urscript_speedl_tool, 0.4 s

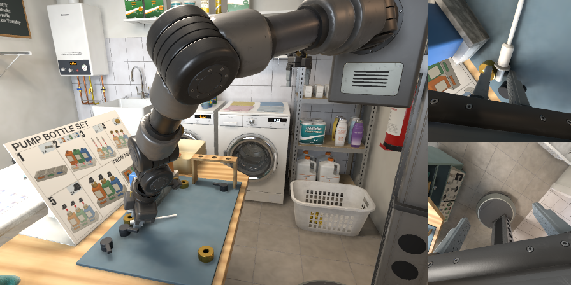R 393 122 1226, 1 100 0, 86 0 51, 110. L -219 420 597, -37 86 35, 31 47 -83, 28. Base. Camera 453, 0 32 95, 100 1 0

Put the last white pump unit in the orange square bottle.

speedl(in_tool([0.000, 0.000, 0.000, 0.00, 0.00, 0.00]), a=5) # right
rq_move(0) # right
speedl(in_tool([0.000, 0.000, 0.000, 0.00, 0.00, 0.00]), a=5) # left
rq_move(255) # left
set_base([0.000, 0.000, 0.000])
